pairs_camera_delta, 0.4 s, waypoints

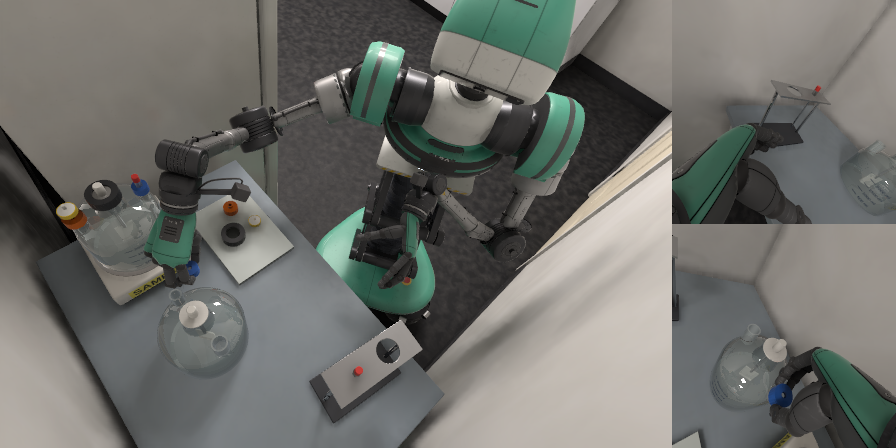R -277 84 711, -13 50 85, -20 83 -52, 23, tips 15 28 124, 24 66 125, 6 67 125, -10 42 56, -22 42 51. L 81 81 838, -87 46 15, -39 -85 35, 96, tips 15 12 123, 21 -106 124, 4 -106 125, -13 -107 122, -28 -104 102. Base. Camera 893, 13 -51 -85

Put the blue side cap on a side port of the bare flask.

R: position x=-25 y=+19 z=-43 rotation rx=-1.6 ry=+2.9 rz=+6.4 grip=-15 thumb thumb_x=+1 thumb_y=+15 thumb_z=-4 index index_x=-1 index_y=-8 index_z=-2 middle middle_x=+0 middle_y=-8 middle_z=-3 ring ring_x=-1 ring_y=+0 ring_z=-1 little little_x=+1 little_y=+0 little_z=+0 | L: position x=+0 y=+1 z=+0 rotation rx=+0.0 ry=+0.0 rz=+0.3 | base forward=+0 left=-1 turn_left=+0.0
